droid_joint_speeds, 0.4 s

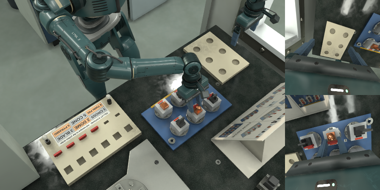R joints 86 9 -95 63 -107 76 -116, 607 -36 87, 28 -4 -96, -13 -99 1, 31. L joints 99 43 -96 71 96 -92 24, 563 302 184, 0 0 -100, -8 -100 0, 110. Torso joints 420. Base. Camera 887 -568 1085, -39 36 -85, 71 71 -2

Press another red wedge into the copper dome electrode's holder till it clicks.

[-0.02, -0.02, -0.02, -0.02, -0.02, -0.02, 0.01, 0.60, 0.00, 0.00, 0.00, 0.00, 0.00, 0.00, 0.00, 0.00, 0.000, 0.000, 0.000, 0.000]
